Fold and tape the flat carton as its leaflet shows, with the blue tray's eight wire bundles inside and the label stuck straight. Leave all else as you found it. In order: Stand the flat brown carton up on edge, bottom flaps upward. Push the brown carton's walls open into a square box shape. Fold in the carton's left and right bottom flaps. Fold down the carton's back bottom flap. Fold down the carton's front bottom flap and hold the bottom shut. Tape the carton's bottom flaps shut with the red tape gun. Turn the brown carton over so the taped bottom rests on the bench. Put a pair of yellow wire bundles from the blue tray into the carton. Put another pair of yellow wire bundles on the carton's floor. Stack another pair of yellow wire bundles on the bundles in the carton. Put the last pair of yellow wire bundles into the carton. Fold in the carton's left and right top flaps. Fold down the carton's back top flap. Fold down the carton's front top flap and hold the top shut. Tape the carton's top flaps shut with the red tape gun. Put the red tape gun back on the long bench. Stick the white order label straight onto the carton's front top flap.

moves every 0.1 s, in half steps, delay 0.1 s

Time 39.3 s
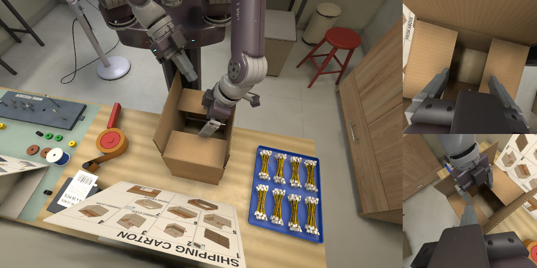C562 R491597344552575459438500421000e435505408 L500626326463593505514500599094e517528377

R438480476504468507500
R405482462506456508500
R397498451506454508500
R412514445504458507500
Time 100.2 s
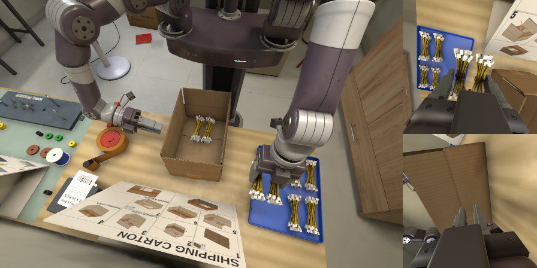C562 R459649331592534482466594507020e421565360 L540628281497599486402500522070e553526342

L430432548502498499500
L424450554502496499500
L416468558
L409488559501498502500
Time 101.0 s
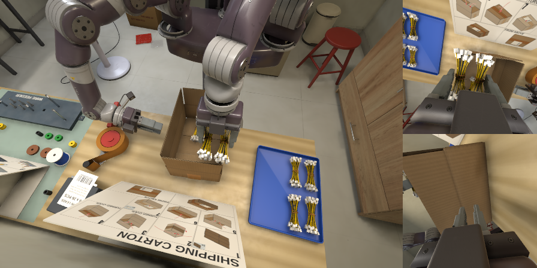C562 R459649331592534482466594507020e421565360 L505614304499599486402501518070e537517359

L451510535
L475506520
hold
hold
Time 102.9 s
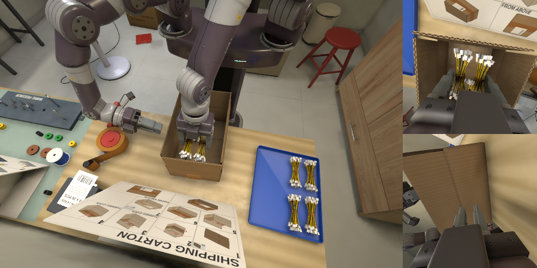C562 R458649331592534482466594507020e421565360 L493639311498599487402500518070e525530354

L504598503498500501500
L504584503
L502566504
L501544502
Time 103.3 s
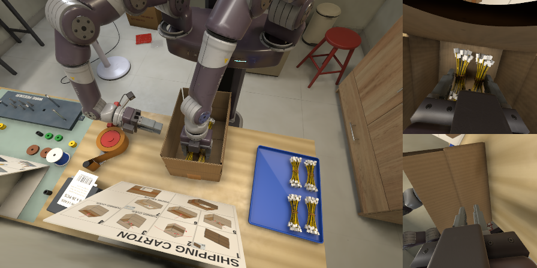C562 R458649331592534482466594507020e421565360 L493660311498599487402501519070e519545348

L501530502500500500510
L503514501
hold
hold
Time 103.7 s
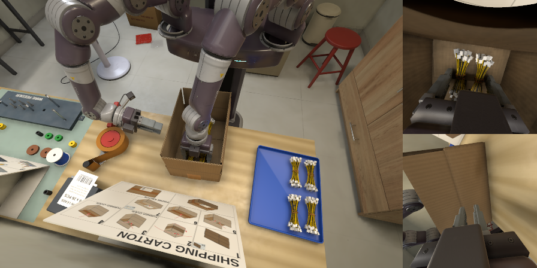C562 R458649331592534482466594507020e421565360 L493668311498599487402501519080e518551346

hold
hold
L501464502
L501428502
L502402504
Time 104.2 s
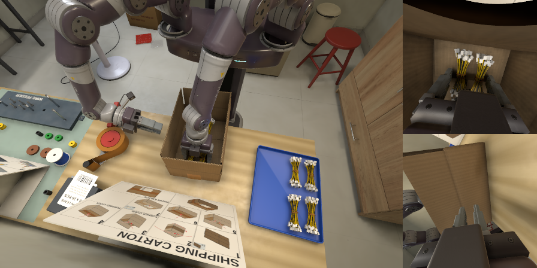C562 R458649331592534482466594507020e421565360 L493665311498599487402500519080e518548347

L504388503500500500500
L503382501
L503382501
L501378502
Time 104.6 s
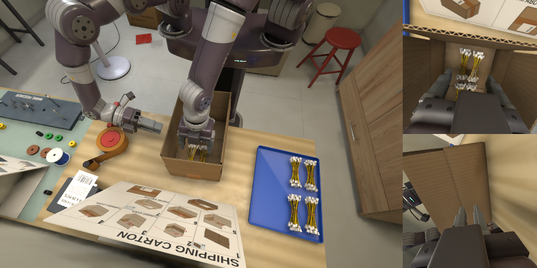C562 R459649331592534482467594507020e421565360 L493642311497599486402500519080e524532353

L505380502
L527392499
L554410496502498499504
L587448490
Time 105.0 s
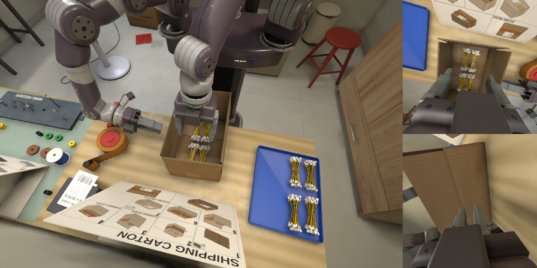C562 R458649331592534482467594507020e421565360 L495617311497599486402500519080e533518362

L612486488
L620508486
L620516486499498498503
L620526486501498497500
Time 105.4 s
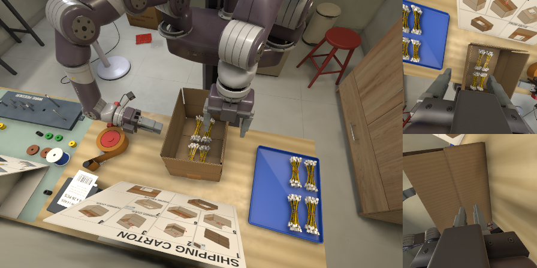C562 R459649331592534482466594507020e421565360 L516611308497599487402500518084e545512364

L617532486504500498500
L615542486504502498500
L611550487503502496500
L609556488503502496500
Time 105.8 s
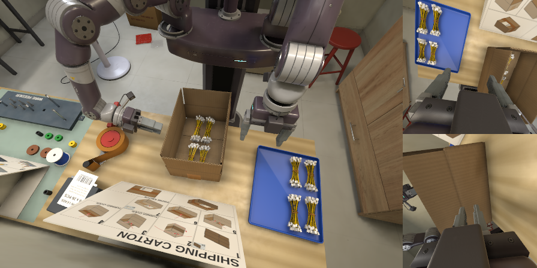C562 R459649331592534482466594507020e421565360 L541619305497599489402499519087e555513360

L608558486504502498500
L606558487504502498500
L606558487503502496500
L606560487503502496500
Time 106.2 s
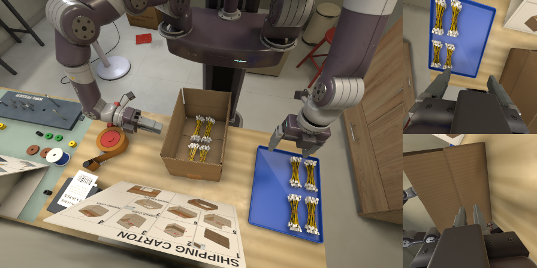C562 R459649331592534482466594507020e421565360 L563631302497600492402499520087e565519351

L603558489503502496500
L586546491503502496500
L565534495
L537518496
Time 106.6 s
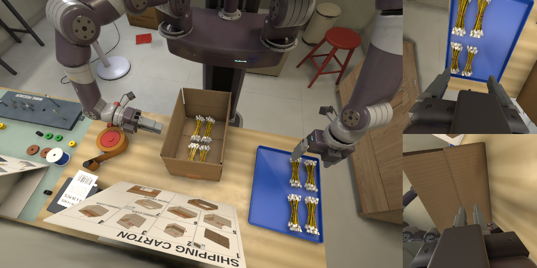C562 R459649331592534482466594507020e421565360 L584643299498600495403499522087e577529342

hold
L503498501
hold
L501504502500500500500
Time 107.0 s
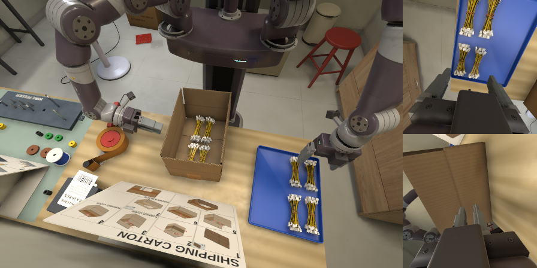C562 R459649331592534482466594507020e421565360 L589646299499600495403500522087e579531341

L499532498
L496560497500502500500
L496576497
L496578497
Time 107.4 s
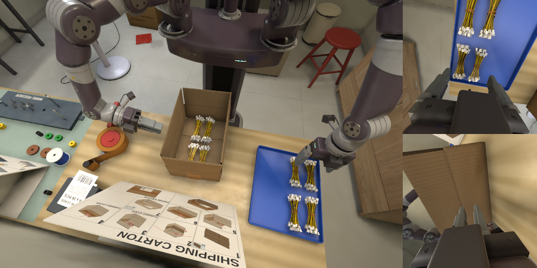C562 R459649331592534482466594507020e421565360 L588653298499600495403500523087e580536338

L497568499
L500550500
L499528503
L498516505501500502479
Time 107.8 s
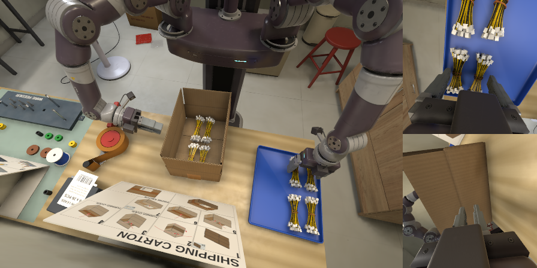C562 R459648331592534482466594507020e421565360 L588667297500600495403501523087e580547332

hold
hold
hold
hold
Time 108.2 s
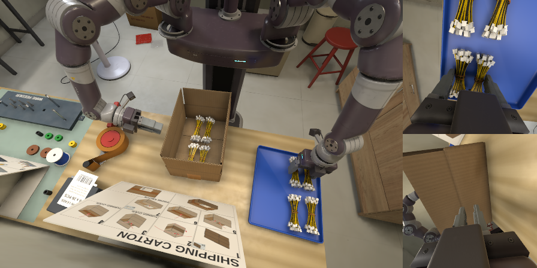C562 R459649331592534482466594507020e421565360 L588669298499600495403500523070e581549331

hold
L501498502500500500506
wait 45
L499464503
L496430502500502500500
L488406507500512500500
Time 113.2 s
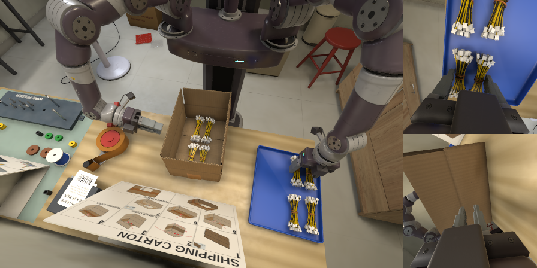C562 R459649331592534482466594507020e421565360 L588664298499600495403500523070e581547333

L475398513500524500500
L450404524500548500500
L425418533502570499500
L413428537503580501500
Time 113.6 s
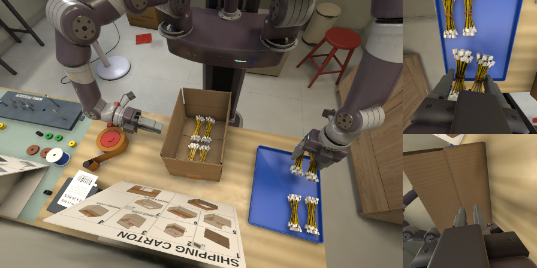C562 R459648331592534482466594507020e421565360 L580644301498600495413501549070e575530342

L410434539503584501500
L409436542501588502500
L408434544501588502500
L410434543503586501500
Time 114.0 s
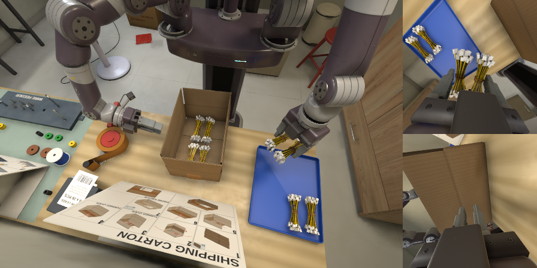C562 R459649331592534482466594507020e421565360 L560629309496600497459501591070e564518353

Re501500502 L409436542503588501500e463462545
L407440542501590502500
L404446546501594502500
L403462552503596501500
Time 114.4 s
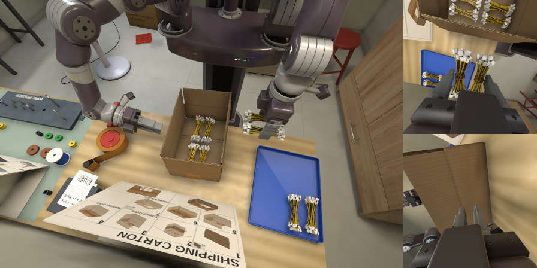C562 R459649331592534482466594507020e421565360 L540616318496600501525500597070e556510364

R501498502 L402476554504600503500
L403494556502604504500
L402508559501604502500
L403516560501602502500
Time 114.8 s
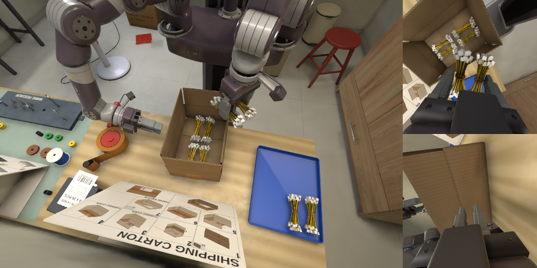C562 R459649331592534482466594507020e421566360 L518613329498600504585499553070e548508370

L410518557502598504500
L428516547502580504500
L449510536501558502500
L475504520501532502500
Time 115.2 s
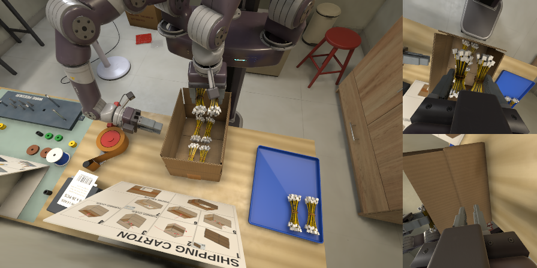C562 R458649331592534482466594507020e421565360 L500616340501600505600499490070e537511372

hold
L501500502
hold
hold
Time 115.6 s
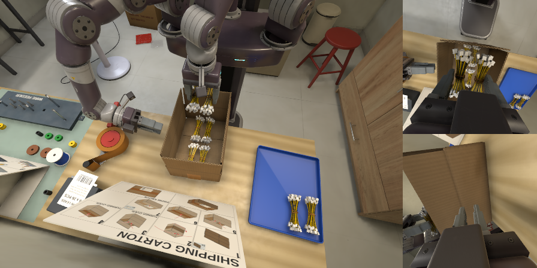C562 R459649331592534482466594507020e421565360 L498617341501600506598500481070e535512372

hold
L504526503
L504558503500498500500
L501582502
L500598500
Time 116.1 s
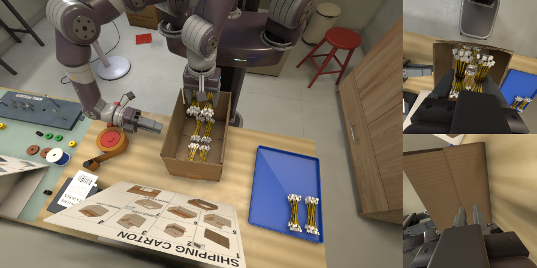C562 R459649331592534482466594507020e421566360 L498623341502600506598500482070e532515370

L500604500
L503602501
L504588503
L504572503
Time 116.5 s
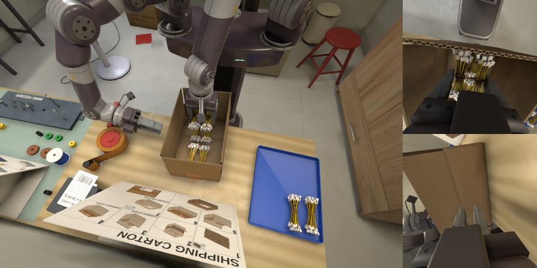C562 R458649331592534482466594507020e421565360 L498646341502600506598499482070e523528362

L501550502
L500530500498500501510
L503514501
hold
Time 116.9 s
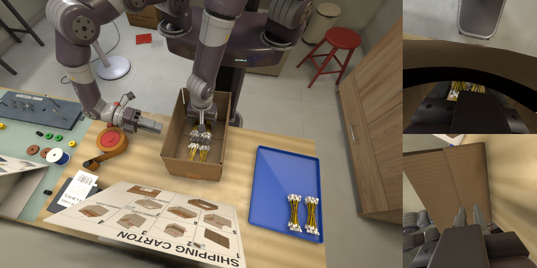C562 R458649331592534482466594507020e421565360 L498658341502600506598499482080e519537358

hold
hold
L501498502
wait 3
L503468501
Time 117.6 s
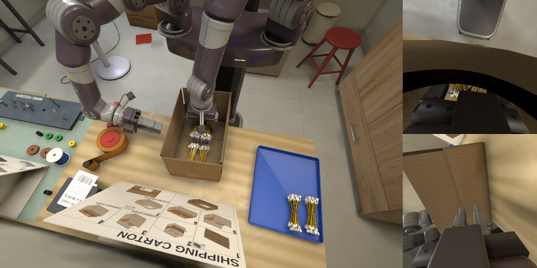C562 R458649331592534482466594507020e421565360 L498659341502600506598499482080e518537358

L503432501
L504406503
L501392502
L501386502
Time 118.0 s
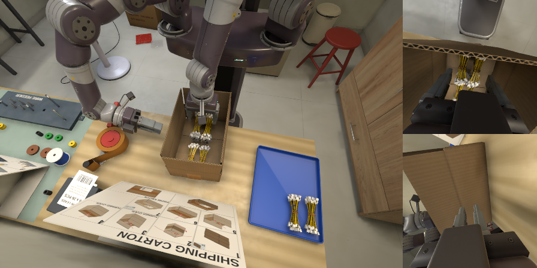C562 R458649331592534482467594507020e421565360 L498643341501600505598500482080e523528362

L503384501500498500500
L506384499500494500500
L511390492502486499500
L529420473502456499500
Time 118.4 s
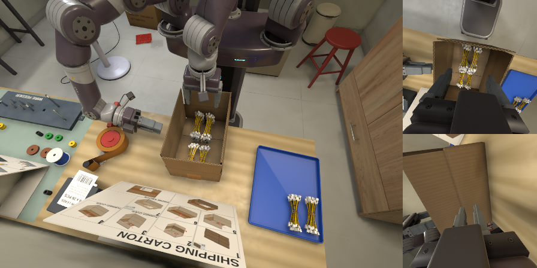C562 R458649331592534482467594507020e421566360 L498619341500600505599500485080e534514371

L546454451502424499503
L557482440502406499500
L558496435500398500500
L561502436499398498500
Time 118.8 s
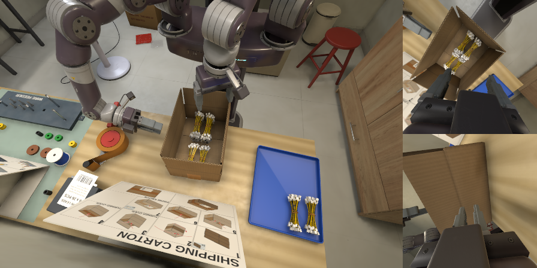C562 R458649331592534482466594507020e421566360 L508610330497600505591500542083e542509371

L563502435499396498503
L562504433500398500500
L564508432500398500500
L571514429499400498500
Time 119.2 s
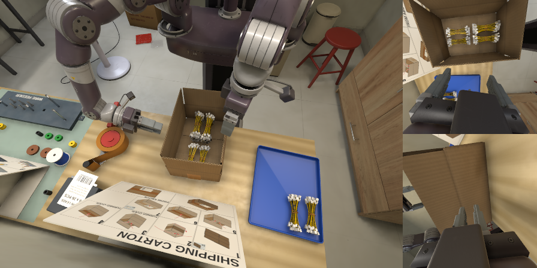C562 R458649331592534482466594507020e421566360 L521611315494600503536499593086e547511365

L579522427497404499500
L582534429496414502500
L583542431496424502500
L584546433496434502500
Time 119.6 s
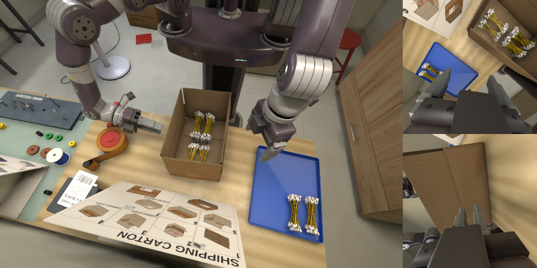C562 R458649331592534482466594507020e421565360 L537617300493600498469500595086e553515355

L583550435496442502500
L582552436496446500500
L583554435494446501500
L584554437495448503500
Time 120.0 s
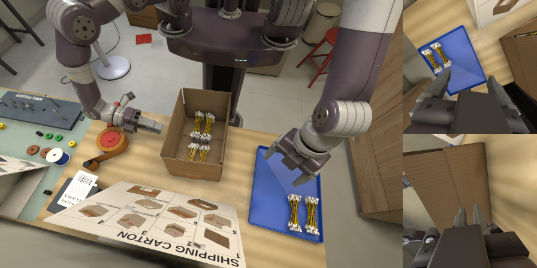C562 R459649331592534482466594507020e421565360 L555628285494600494431500573086e560524344

L584552437495448503500
L583552438495446503500
L580550442496448500500
L565540452496458500500
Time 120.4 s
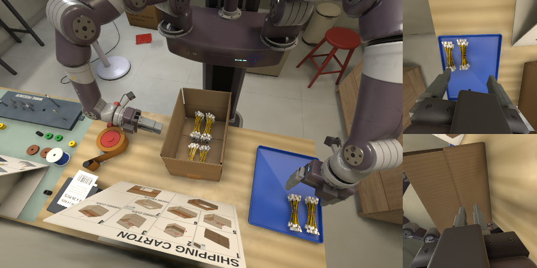C562 R459649331592534482466594507020e421565360 L573640272495599489409500540086e569537333

L549530465496468500500
L527516483
L509504495497494499500
hold
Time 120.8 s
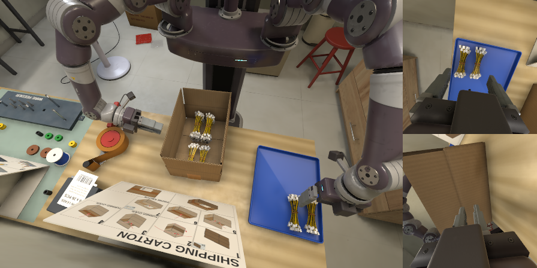C562 R459649331592534482466594507020e421565360 L581646265497599487403500523086e575547328

L501498502
L500502500
L498530496
L496558493500502500500
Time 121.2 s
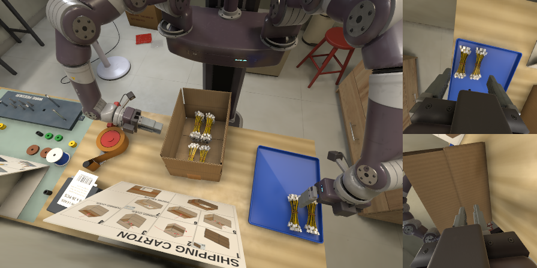C562 R459649331592534482466594507020e421565360 L581647265498599487402501522086e575547328

L494576492
L494578494
L497568499
L500552500
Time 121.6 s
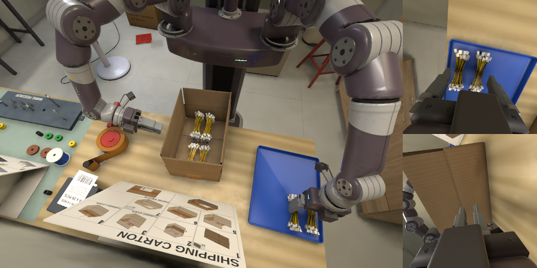C562 R459649331592534482466594507020e421565360 L580663263497599487403500523086e574559324

L499528503
hold
hold
L501498502498500501480
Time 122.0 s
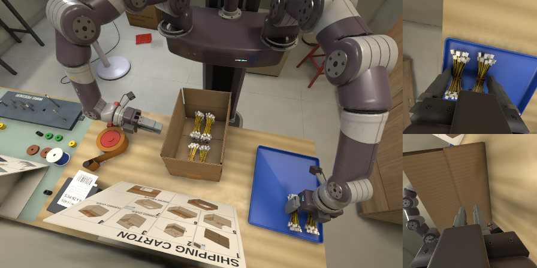C562 R459649331592534482466594507020e421565360 L580669263497599487403500523086e574565323

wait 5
L501498502500500500506
hold
hold
hold
hold
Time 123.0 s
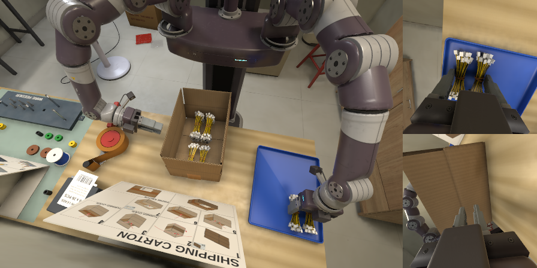C562 R459649331592534482466594507020e421565360 L580669263497599486403500523070e575565323

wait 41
L501466502
L499432503
L489406508
L476396515
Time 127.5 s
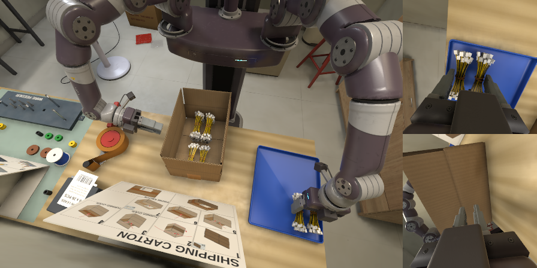C562 R459649331592534482466594507020e421565360 L580660263497599486403500523070e574559324

L452404525
L430418535
L418428541
L414432543503498501500
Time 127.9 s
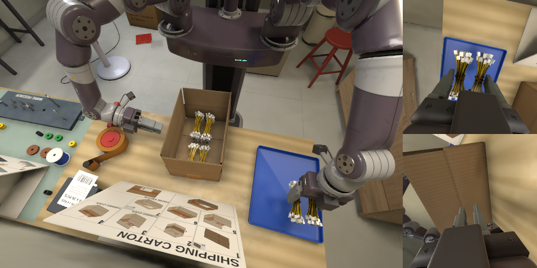C562 R459649331592534482466594507020e421565360 L568640269497599486403501523070e568541331

L415434545
L415434545501498502500
L412434544
L412436544
